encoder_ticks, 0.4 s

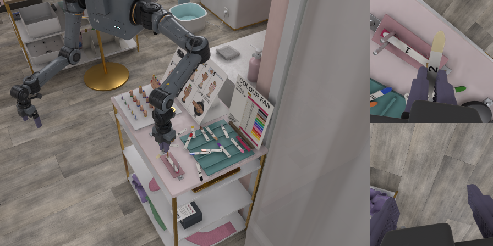R joints 16 0 2 76 -2 -92 0, 526 -261 696, 0 0 -100, 0 -100 0, 94. L joints 90 73 -105 82 -75 2 95, 443 556 875, 0 0 -100, -7 -100 0, 13. Torso joints 478. Base. Camera 1297 1164 2097, -60 -36 -71, -51 86 0
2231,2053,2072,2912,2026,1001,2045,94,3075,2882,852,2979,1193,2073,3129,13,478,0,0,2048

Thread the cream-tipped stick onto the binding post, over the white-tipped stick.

2232,2053,2072,2911,2026,1001,2045,94,3048,2867,887,2923,1182,2077,3516,0,478,0,0,2048
